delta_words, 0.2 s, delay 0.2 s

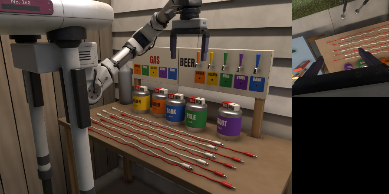R 143 72 776, 0 100 0, -73 0 68, 110. Base. Camera 539, 0 27 96, 100 1 0

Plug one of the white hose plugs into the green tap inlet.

R left 2 up 1 near 1 tipaway 0 B508497508
